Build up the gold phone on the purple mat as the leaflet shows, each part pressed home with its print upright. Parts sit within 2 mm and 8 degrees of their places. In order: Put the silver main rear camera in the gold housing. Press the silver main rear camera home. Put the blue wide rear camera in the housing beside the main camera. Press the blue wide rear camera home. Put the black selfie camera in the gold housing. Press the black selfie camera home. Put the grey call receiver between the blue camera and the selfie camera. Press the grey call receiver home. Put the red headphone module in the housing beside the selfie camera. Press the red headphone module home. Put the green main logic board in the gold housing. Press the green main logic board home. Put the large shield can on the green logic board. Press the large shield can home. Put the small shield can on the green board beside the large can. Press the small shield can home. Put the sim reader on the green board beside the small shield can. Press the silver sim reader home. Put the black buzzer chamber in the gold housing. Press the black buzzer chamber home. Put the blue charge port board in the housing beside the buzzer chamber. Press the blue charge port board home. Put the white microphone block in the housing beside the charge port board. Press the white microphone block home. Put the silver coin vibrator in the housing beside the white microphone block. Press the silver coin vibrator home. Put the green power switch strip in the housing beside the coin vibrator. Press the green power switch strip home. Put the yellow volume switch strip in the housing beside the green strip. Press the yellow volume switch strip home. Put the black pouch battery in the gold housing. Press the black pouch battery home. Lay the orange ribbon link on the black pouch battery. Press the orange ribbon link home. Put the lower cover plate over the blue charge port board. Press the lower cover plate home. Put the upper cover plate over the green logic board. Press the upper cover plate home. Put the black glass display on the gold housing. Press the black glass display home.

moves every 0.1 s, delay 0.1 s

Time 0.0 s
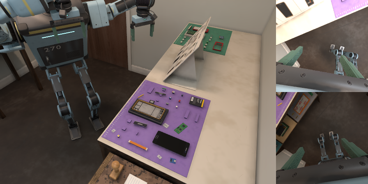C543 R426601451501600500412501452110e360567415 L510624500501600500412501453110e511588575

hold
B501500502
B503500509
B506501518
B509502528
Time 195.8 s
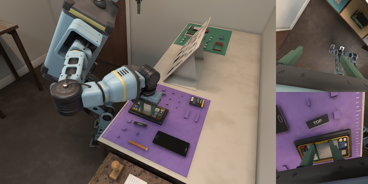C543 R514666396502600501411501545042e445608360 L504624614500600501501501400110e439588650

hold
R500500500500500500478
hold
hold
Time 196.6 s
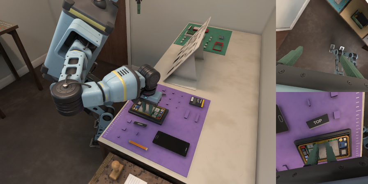C543 R515667396502600501411501545020e445608360 L504624614500600501501501400110e439588650

R500512501
R500512500
R500513500
hold
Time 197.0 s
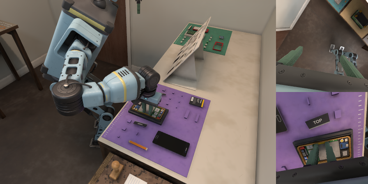C543 R515668396502600501411501545020e446609360 L504624614500600501501501400110e439588650

hold
hold
R500501500
R501489501
R509481503
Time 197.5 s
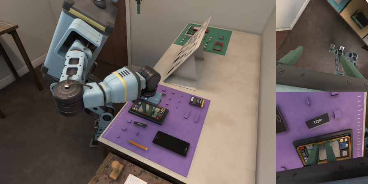C543 R515668396501600501411500545020e446609360 L504624614500600501501501400110e439588650

R517481507
R530485510500499500500e534517506
R542489513e545521511
R550493515500499500500
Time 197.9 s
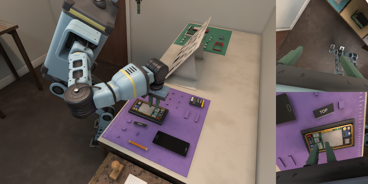C543 R525660400501600501410501544020e454613361 L504624614500600501501501400110e439588650

R553499517500499500500
R555500519499498499500
R556501519
R556501518
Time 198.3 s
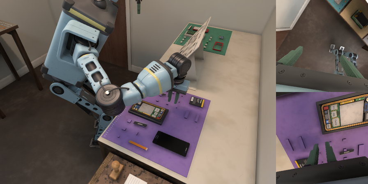C543 R548659408501600501409501543020e478623371 L504624614500600501501501400110e439588650

R555502517500499500500
R551506516500498499500
R545510514
R534512510499499499500
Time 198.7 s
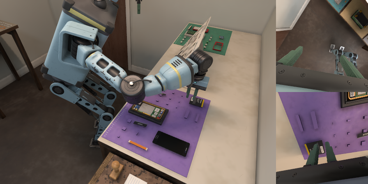C543 R571660415501600501409500541020e498624387 L504624614500600501501501400110e439587650

R523512507
R512508503
hold
hold
